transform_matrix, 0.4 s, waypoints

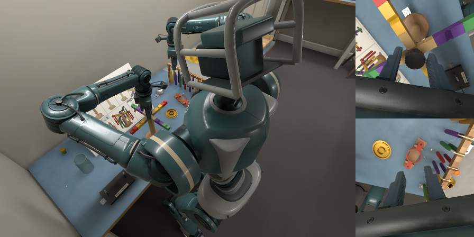R 501 -242 249, 1 0 -100, 59 -81 0, 32. L 373 50 205, 1 0 -100, -80 59 -1, 41. Base. Camera -150 354 851, 47 -44 -76, -70 -71 -3
right matrix: 0.808 0.589 0.006 0.501 0.589 -0.808 0.003 -0.242 0.007 0.001 -1.000 0.249; gripper: 0.032
left matrix: -0.594 -0.804 0.007 0.373 -0.804 0.594 -0.003 0.050 -0.002 -0.008 -1.000 0.205; gripper: 0.041
base: 0.000 0.000 0.000

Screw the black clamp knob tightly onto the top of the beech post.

right matrix: 0.808 0.589 0.006 0.501 0.589 -0.808 0.003 -0.243 0.007 0.001 -1.000 0.249
left matrix: -0.597 -0.802 0.008 0.373 -0.802 0.597 -0.003 0.050 -0.002 -0.008 -1.000 0.205; gripper: 0.001
